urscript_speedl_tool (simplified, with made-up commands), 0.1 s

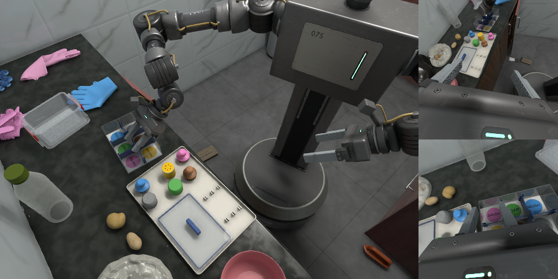R -256 739 518, -64 62 -44, -56 1 83, 47. L 265 565 382, -77 59 24, 53 38 76, 110. Camera 848, 0 81 58, 100 0 0

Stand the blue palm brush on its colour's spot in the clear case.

right: speedl(in_tool([0.028, -0.199, 0.049, -0.09, -0.15, 0.08]), a=5)
right: rq_move(147)
left: speedl(in_tool([0.000, 0.000, 0.000, 0.00, 0.00, 0.00]), a=5)
left: rq_move(0)
